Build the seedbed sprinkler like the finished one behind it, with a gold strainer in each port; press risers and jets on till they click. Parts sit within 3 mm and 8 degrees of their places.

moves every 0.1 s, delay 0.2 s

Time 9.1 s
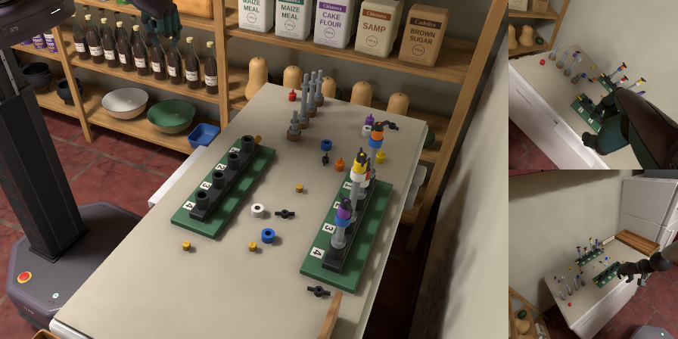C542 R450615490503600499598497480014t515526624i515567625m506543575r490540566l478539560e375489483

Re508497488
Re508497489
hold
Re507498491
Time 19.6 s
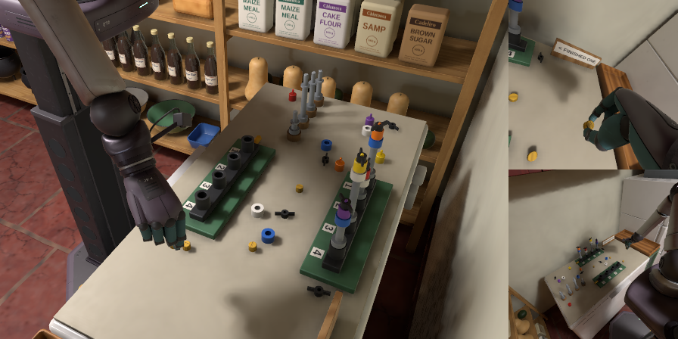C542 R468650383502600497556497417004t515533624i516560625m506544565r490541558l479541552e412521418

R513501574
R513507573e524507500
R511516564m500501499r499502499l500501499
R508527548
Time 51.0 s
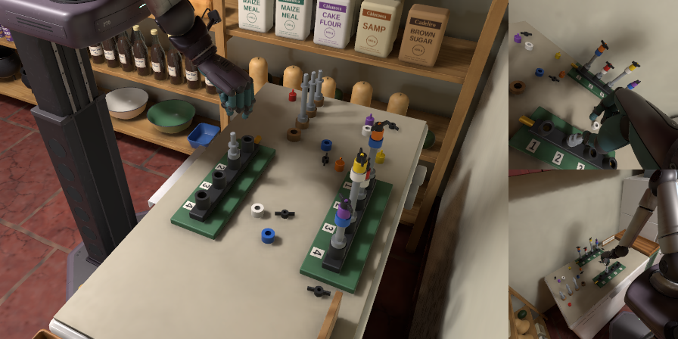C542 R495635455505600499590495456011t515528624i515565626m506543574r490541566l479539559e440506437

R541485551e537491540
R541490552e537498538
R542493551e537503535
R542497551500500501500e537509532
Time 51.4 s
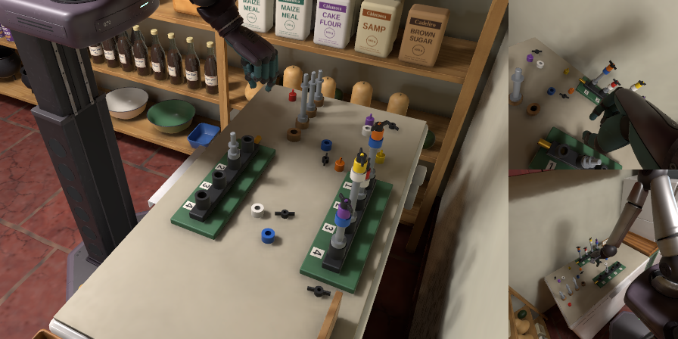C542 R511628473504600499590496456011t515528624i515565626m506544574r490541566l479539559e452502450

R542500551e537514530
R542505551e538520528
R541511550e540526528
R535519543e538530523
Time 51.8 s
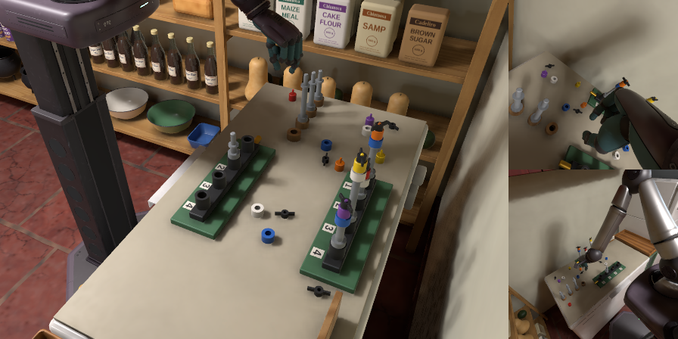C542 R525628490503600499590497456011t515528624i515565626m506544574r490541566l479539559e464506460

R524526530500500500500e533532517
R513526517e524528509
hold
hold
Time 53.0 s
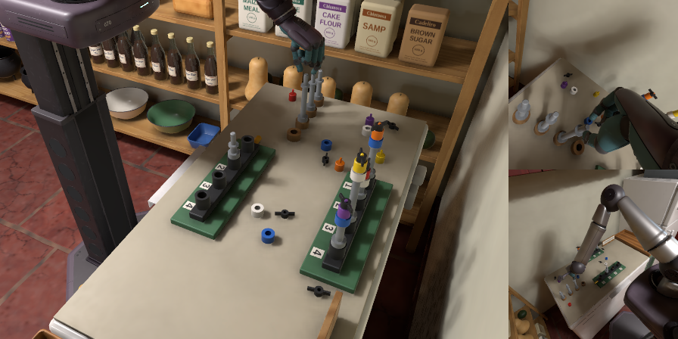C542 R535641502503600499590497456011t515528624i515565626m506544574r490541566l479539559e478519467

R498515499t500505500i501493500
R498511500
R499506500t500505500i501493500
R499503500t500505500i501493500
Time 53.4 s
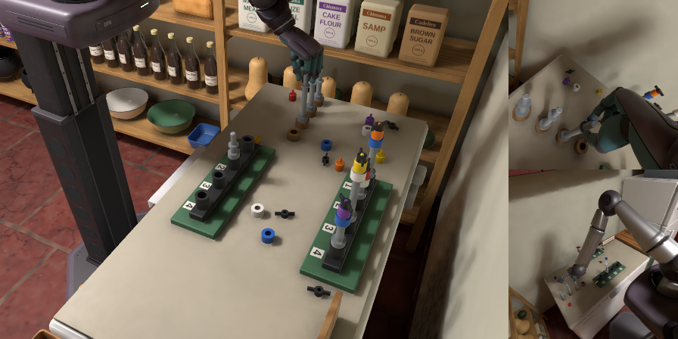C542 R535646502503600499590497456004t515532624i516559626m506544574r490541566l479539559e480524467

Ri501493500
Rt500502499i500496498
R498499500t501507497i501492496m500500498r500500498l500500499
R498494500t501511496i502490495m500500497r500500497l500500497
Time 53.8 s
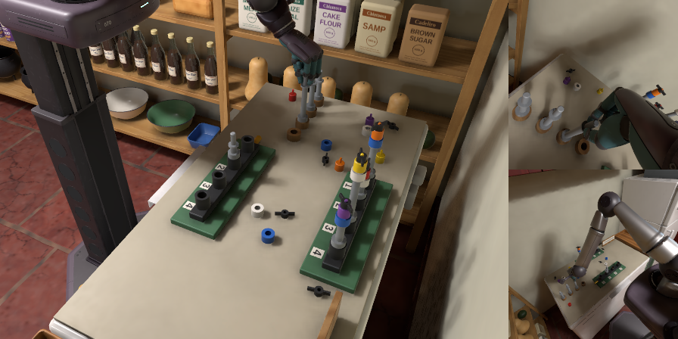C542 R535647502503600499590497456002t515533625i516556627m506544574r490541566l479539559e480524467

R498487500m500500497l501500497
R499476500m500500497r500500497
R498468498m500500497r500500497l501501498
R496458492m500500497l500500498e477467495
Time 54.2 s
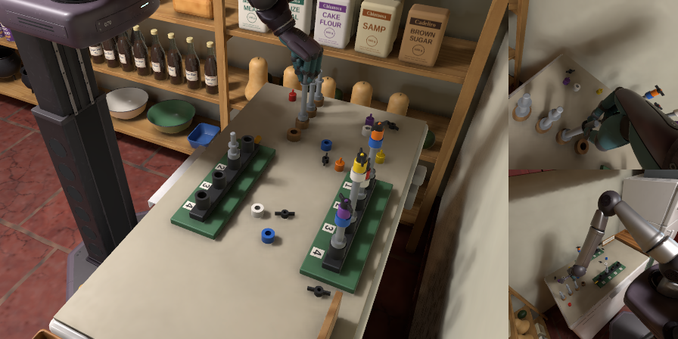C542 R535642502503600499590497456001t515534624i517556625m506544570r490540562l479539556e479522467

R492453483m500500497r500500497l500500498e469461490
R489455468m500500497l500500498
R487462453m500500497r500500497l500501498
R487472441
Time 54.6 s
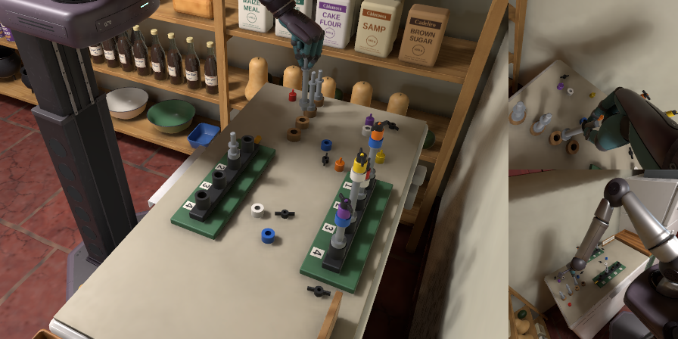C542 R534630497503600499590497456001t515534624i517556625m506544567r491540560l479539554e470510465

R488478435i501490497m500500497r499501498l500501498
R487483433e463481477
R484486433e464485477
R478489435m500501499r500501499l500501499e463487478
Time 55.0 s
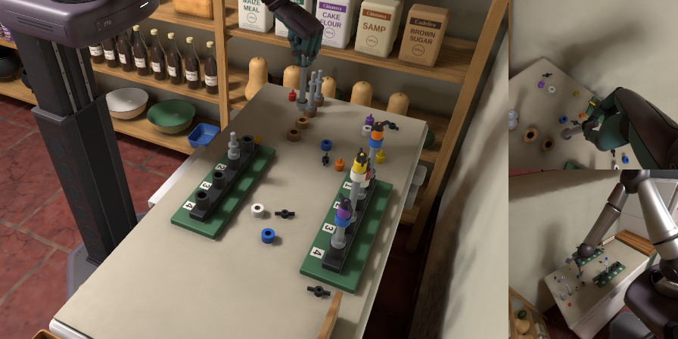C542 R530622478503600499590497456001t515534624i516556626m506544564r490541557l479541552e457501458

R472491437e462488480
R462494443e460489481
R454496449t502510497r500502499e457490481
R446498457e453492479
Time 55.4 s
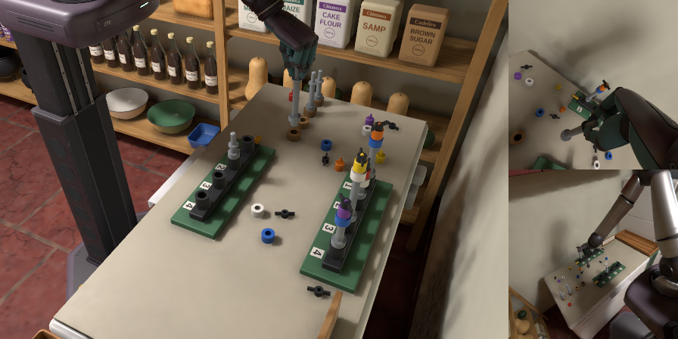C542 R521619455503600499590497456001t515534624i516556626m506545563r490542556l478542551e445497451

R441500463e450494479
R438502469e447497478
R436505471e444501477
R437509472e443507475
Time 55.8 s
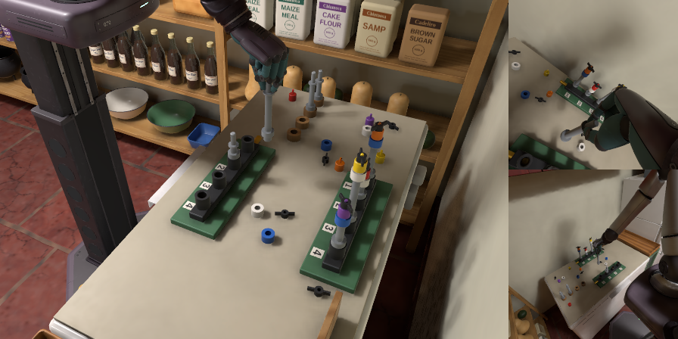C542 R502619443503600499590497456001t516534624i516556626m506545563r490543556l478542551e429494444

R441515472e444514473
R455523477e457524469
R471529484e473531467
R486523492
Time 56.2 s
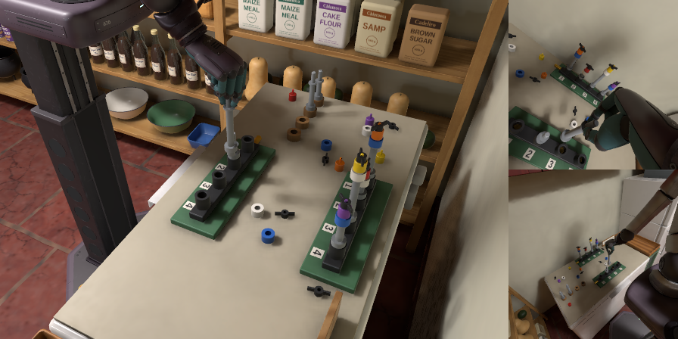C542 R484624434503600499590497456001t516534624i516556626m506545563r490543556l478542551e411498435

hold
R498504499
hold
hold
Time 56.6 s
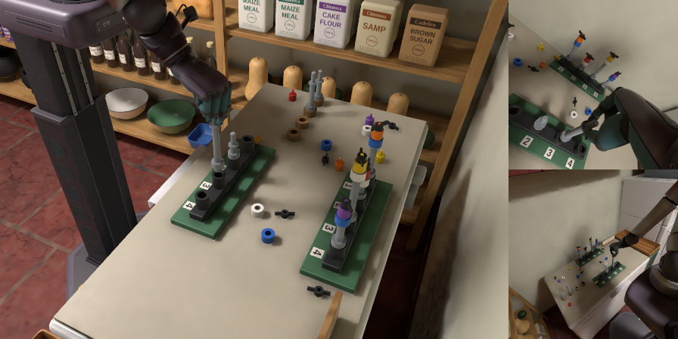C542 R482629432503600499590497456001t516534624i516556626m506545563r490543556l478542551e407504429

R499503501499500500500
R500506501498500500500
R500509502
R500510502
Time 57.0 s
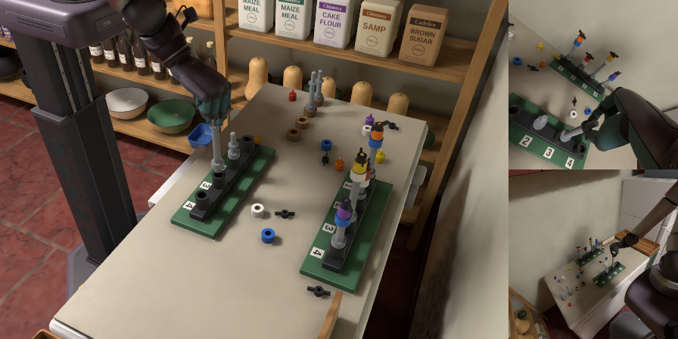C542 R482630432503600498590497456001t516534624i516556626m506545563r490543556l478542551e408505428

R499512501
R499514501t500510497
R499516500
R499516501
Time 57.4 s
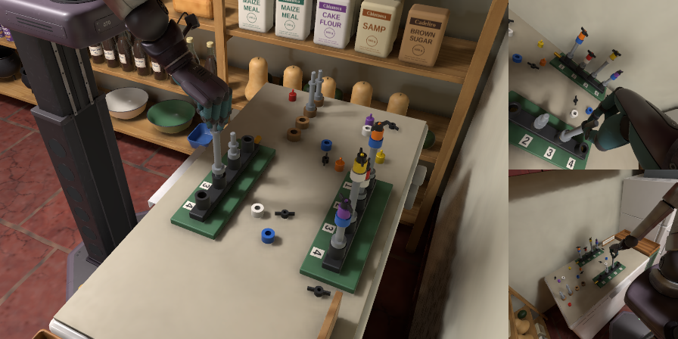C542 R482634432503600497590496456001t516534624i516556626m506545563r490543556l478542551e409510425

R499515501
R498517501
R498517501
hold
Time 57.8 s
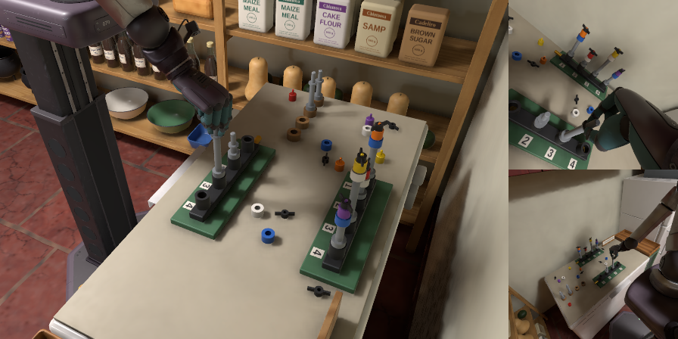C542 R482636432503600496590495456001t515535623i516556626m506545563r490543556l478542551e410513423

R499510500
R499503500e497502499
R499498500
R499495500
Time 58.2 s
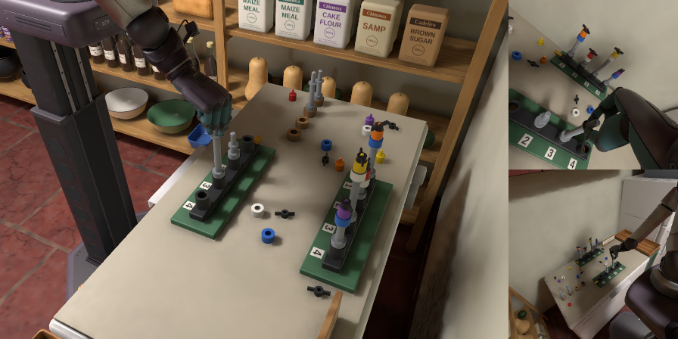C542 R482636432503600497590496456001t515535623i516556626m506545563r490543556l478542551e410512423

R499494501
hold
hold
hold
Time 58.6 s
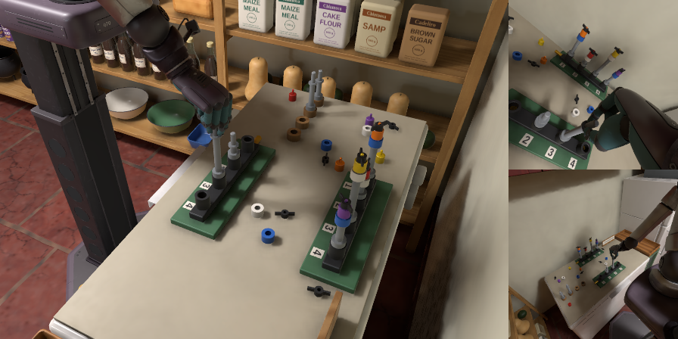C542 R482635432503600497590497456001t515534624i516556626m506545563r490543556l478542551e409511424

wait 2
Rt501505499i501495498
R499498500t500499500i500499500
Rt500498500i500502500
Rt500496500i499504500
Rt500495500i499508499m500500502r500499502l500499501
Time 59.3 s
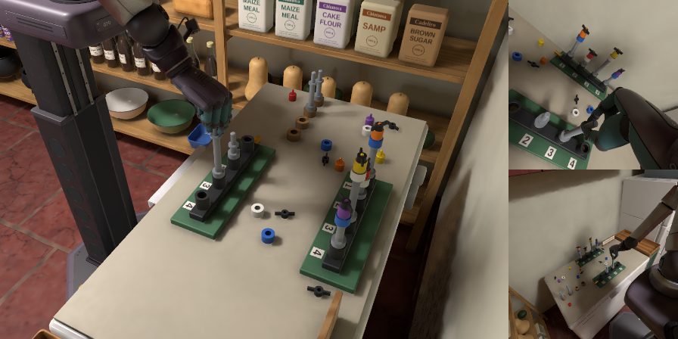C542 R482635432503600497590496456003t515533624i516557626m506545563r490543556l478542551e409511424

Rt500496500m500501504r500496504l500498505
Rt500499500m500499504r500499505l500499504
Rt500501500i500501500m500498507r500499503l501498504
R499492501t500501500i500501500m500499506r500501504l501499504
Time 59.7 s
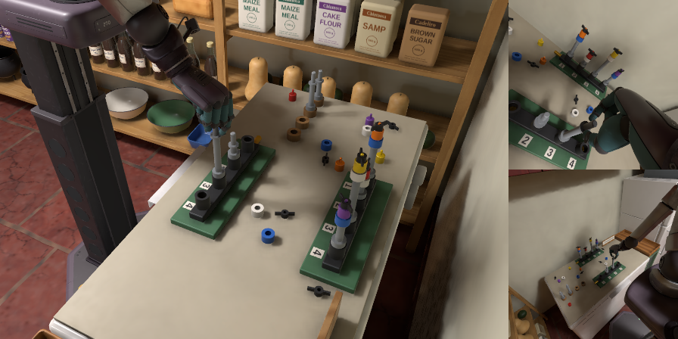C542 R482635432503600497590496456012t515528624i515565625m506545566r490541559l478540554e409511424

R499477501t500499500m500501504l501499504
R505465509t500499500m500500502r500501503
R514459523m500500502r500500502
R526465539l500500501e530463540
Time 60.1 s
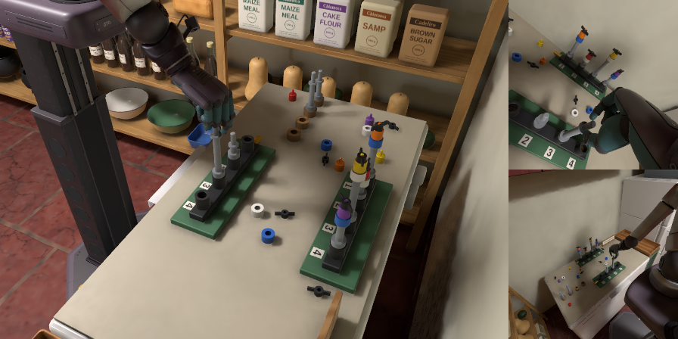C542 R482631432503600497590496456011t515528624i515566625m506544572r490541563l479539558e409505429

R535475550m500500502e541474534
R539485556r500499501e549486527
R541492559e553494523
R541497560e555500521
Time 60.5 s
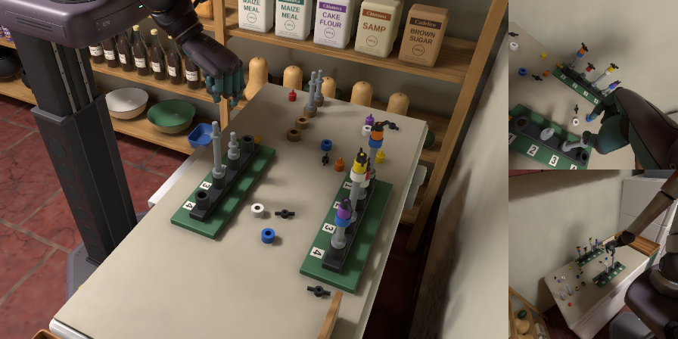C542 R492620446503600497590496456012t515528624i515566625m507544574r490541565l479539559e420495441

R542499560501500500500e554506519
R541502560r500500501e554511518
R541504560e554515518
R541506560e554520518
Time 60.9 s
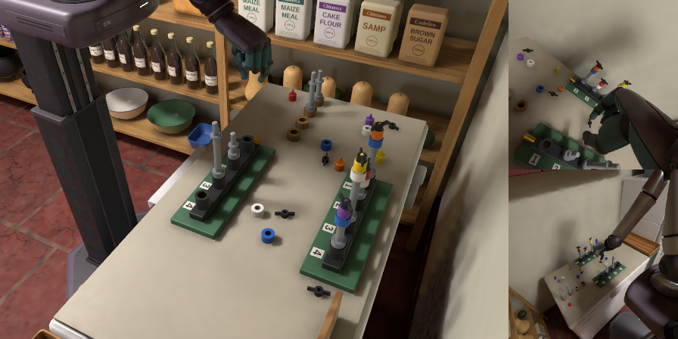C542 R506619465503600498590497456012t515528624i515566625m507544574r490540566l479539559e438496447

R541507560e554523520
R541510560e553526522
R540512559e552529525
R540516558e551533527
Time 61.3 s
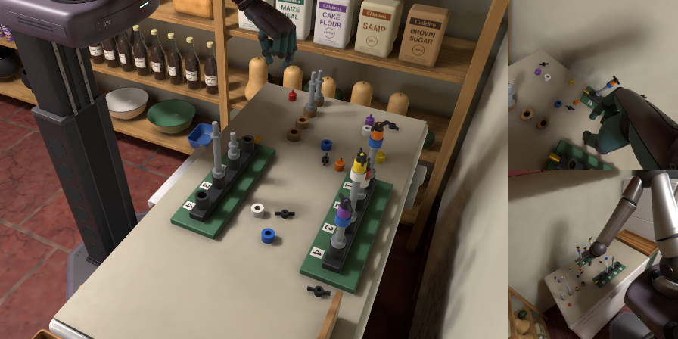C542 R518621482502600498590497456012t515528624i515566625m507544574r490540566l479539559e456502454

R539519557e549536529
R538526555
R535533552
R528539542501500499500
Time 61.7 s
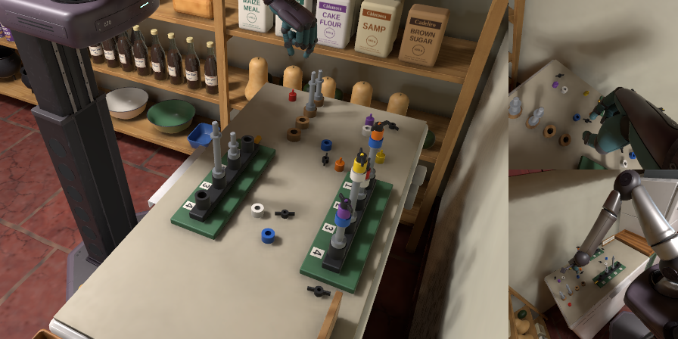C542 R534628504502600498590497456012t515528624i515566625m507544574r490540566l479539559e472514463

R519543528
R509537515
R503523506
hold
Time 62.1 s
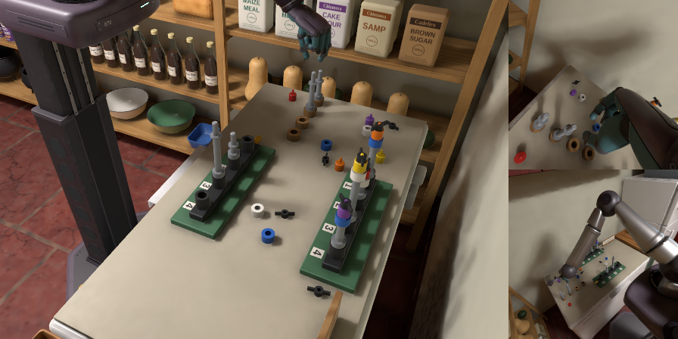C542 R542641515502600499590497456012t515528624i515566625m507544574r490540566l479539559e483527471

R499501500
R498500499500500500500
hold
hold
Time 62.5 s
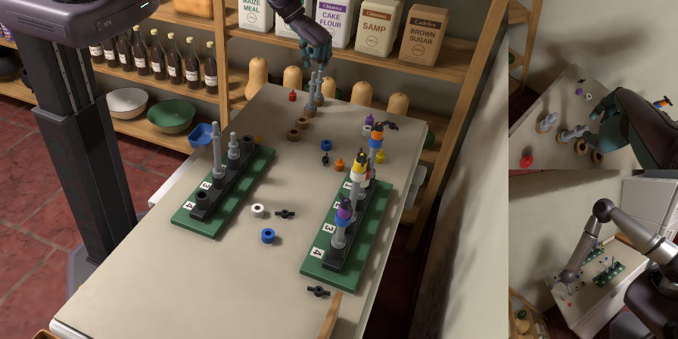C542 R542644516503600499590497456012t515528624i515566625m507544574r490540566l479539559e484529472

R499505499
R498510498
R498516498
R498518499
R498518500
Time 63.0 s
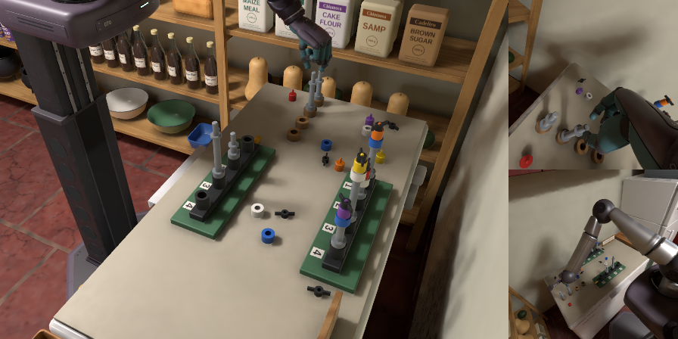C542 R542646516503600499590497456012t515528624i515566625m507544574r490540566l479539559e485531472

R498515500t500505500i500496500e505514500
R499511499e504512499
R499506499i500496500
Rt500504500i500496500
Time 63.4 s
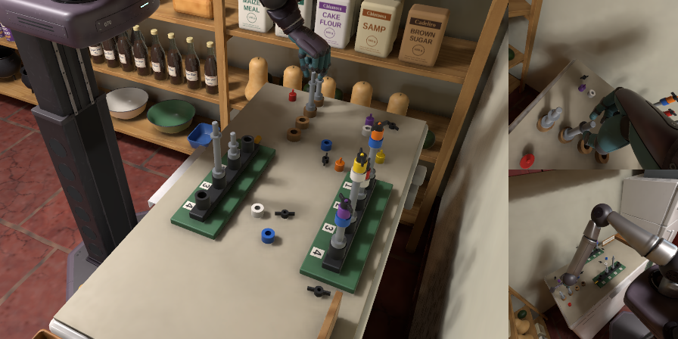C542 R542652516503600499590497456009t515530624i515564625m507544574r490540566l479539559e487536473

Rt500504500i500496500
Rt500504500i500496500
Rt500502500i501495500
R498494499t500503499i500496499r500500499
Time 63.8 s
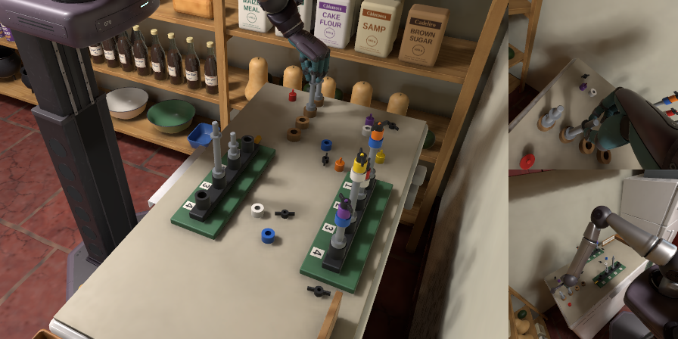C542 R542653515503600499590497456002t515535625i516560626m507544574r490540566l479539559e487537473

R498487499t501507497i501493497m500500497r500500497l500501498
R499477500t501510496i501491496l501500497
R498468499m500500497r500500497l501501497
R495458496t501510497m500500497r500500497l501501497
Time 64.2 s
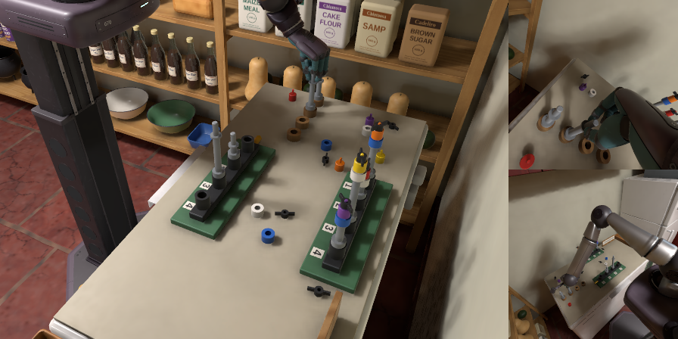C542 R542651515503600499590497456001t515535624i516558625m507544573r490541565l479539558e486534472

R490452490m500500497
R480453478m500500497r500500497l500500498e472459480
R471459467m500500497r499500497l500500498e466460473
R463469458e463463469
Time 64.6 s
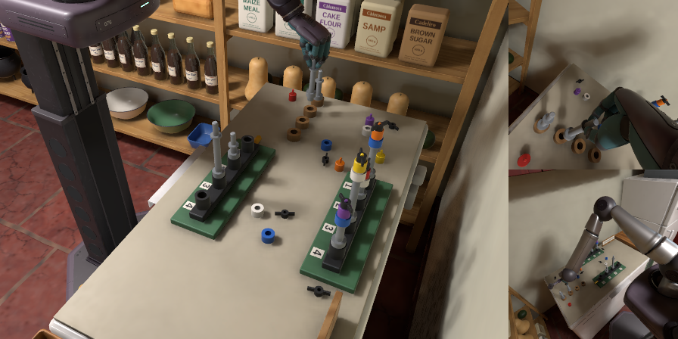C542 R540636513503600499590497456000t515536624i516558625m507544569r491541561l479540555e480522469

R459476454m500500497r500501497l500501498
R457482452
R455487451m500500497r500501498l500501498
R455491450e458476473
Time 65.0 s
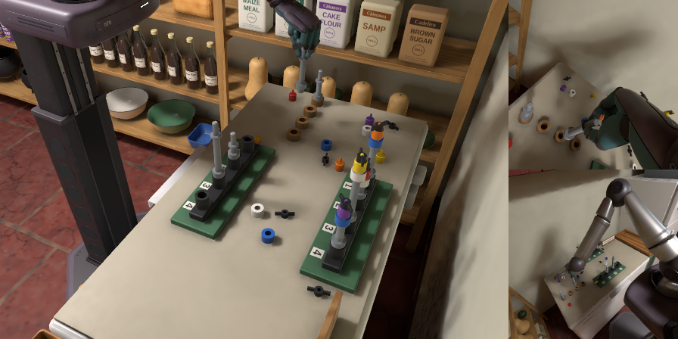C542 R529628501503600499590497456000t515536624i516558625m507544566r490541558l479541553e468510459

R455495449e458481473
R455499450i502491497m500501498r500501499e459486472
R455503450e460490473
R456509451e463497470
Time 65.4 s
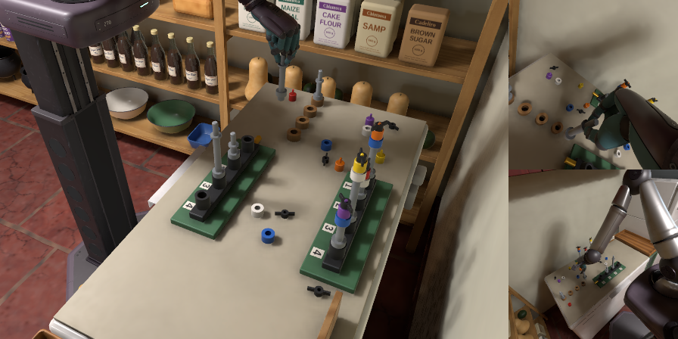C542 R515625484503600499590497456000t515536624i516558625m507544564r490541557l478541551e454503451

R458515454e467506467
R468524465e481519466
R479529478e496528468
R490524490
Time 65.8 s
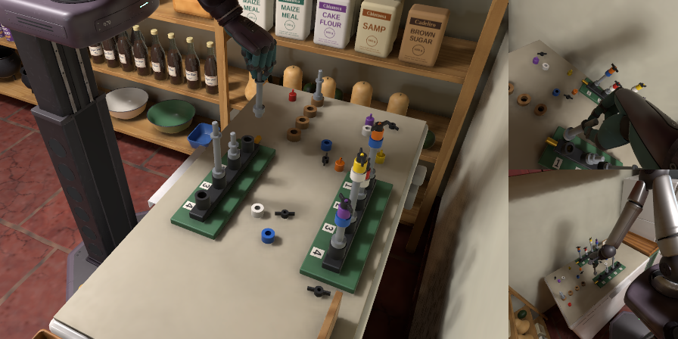C542 R501628469503600499590497456001t515536624i517558625m507545562r490542556l478541551e443504440

hold
R498504500
hold
hold
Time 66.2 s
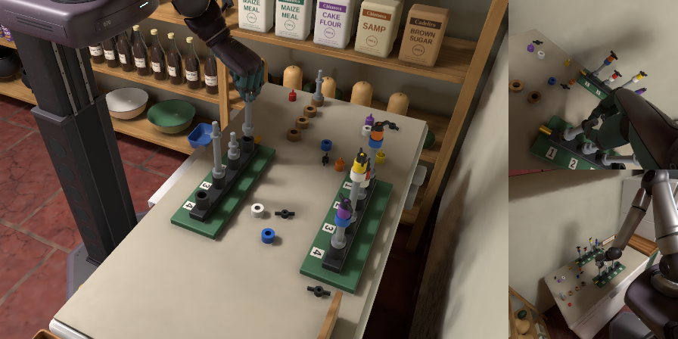C542 R498635465503600499590497456001t515536624i517558625m507545562r490542556l478541551e444510435

hold
R498502500499500499500
R497505500499500498500
R496508500499500498500
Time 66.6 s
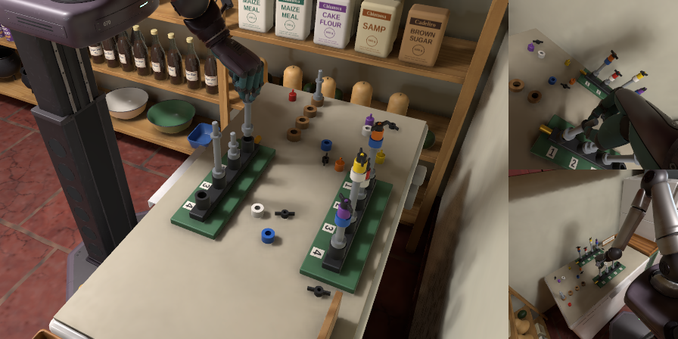C542 R498635465503600499590497456001t515536624i517558625m507545562r490542556l478541551e444511435

R497510500
R498512500
R499515501
R499516501
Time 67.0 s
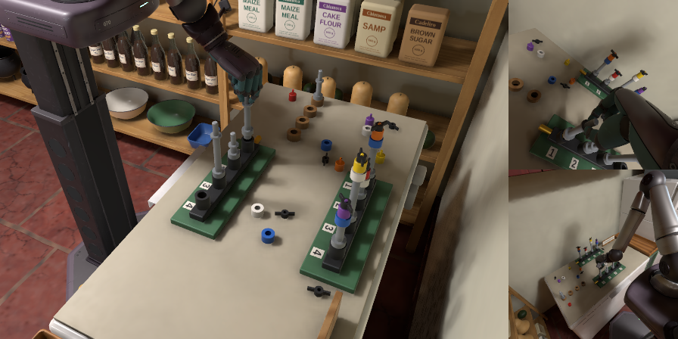C542 R497638465504600498590495456001t515536624i517558625m507545562r490542556l478541551e446515432

R499517500
R499516500t502509498r499501500
R498517500500500500500t501509498i501490497
hold
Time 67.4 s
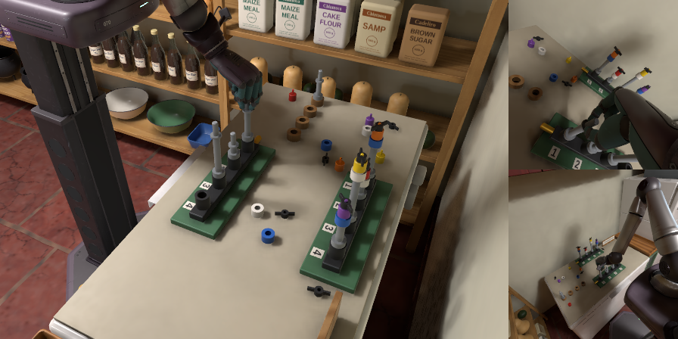C542 R497642465505600498590495456000t515537623i517559625m507545562r490542556l478541551e448519431

R499515499
R499509499e500510494
R499502499
R500498499
